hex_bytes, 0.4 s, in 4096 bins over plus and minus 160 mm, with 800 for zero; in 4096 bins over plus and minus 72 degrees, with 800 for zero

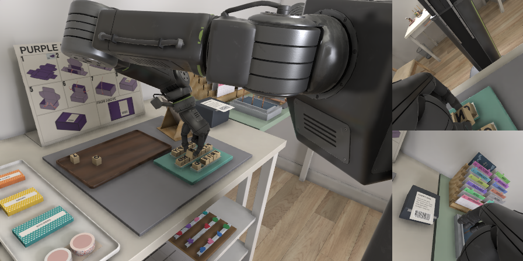R 252 224 964, 0 100 0, -37 0 93, 81, tips 13 -10 103, 18 89 104, 3 90 105, -11 90 102, -24 88 86. L 23 397 699, -8 100 3, -87 -8 49, 8, tips 13 -24 104, 13 -52 105, 5 -38 53, -8 -35 47, -18 -35 43. Base. Camera 1275, 4 43 90, 100 -9 0

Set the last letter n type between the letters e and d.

7F880380280080080000080080080080080080080080080080080080080080080079979883183E7FD86FFFF8008008008008008008008008007F47F57F5800800800800800800
